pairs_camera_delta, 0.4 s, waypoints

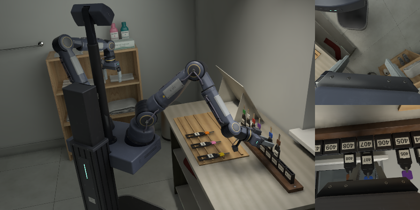R 533 179 1484, 89 30 33, -19 -40 90, 39. L -291 -170 2019, 8 90 42, -84 -17 52, 110. Base. Camera 955, -8 -90 -43

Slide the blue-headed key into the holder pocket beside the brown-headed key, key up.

R: position x=+0 y=+8 z=+4 rotation rx=+0.2 ry=-0.7 rz=+0.5 grip=+15 | L: position x=+0 y=+0 z=+0 | base forward=+0 left=+0 turn_left=+0.0
